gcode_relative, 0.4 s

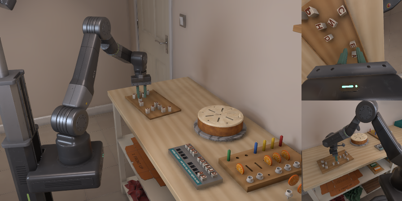R 380 473 70, 0 -1 -100, -100 -7 0, 27. Base. Camera 340 -1179 802, 5 91 -42, 100 -7 -4

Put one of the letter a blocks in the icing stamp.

G91 G1 X-9.4 Y32.2 Z-7.4 A-0.3 B-0.1 C2.7 S27.1
